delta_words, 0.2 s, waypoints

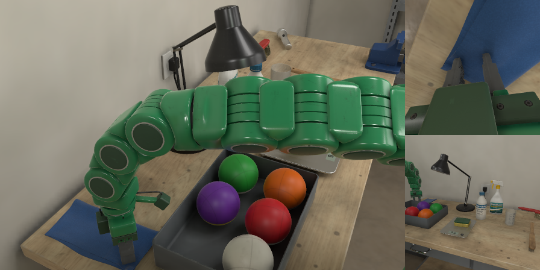R -168 688 551, 1 100 -3, -31 3 95, 32. Camera 703, 0 58 82, 100 1 0

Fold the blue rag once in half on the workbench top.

R right 2 down 3 near 7 tipaway 0 open 10
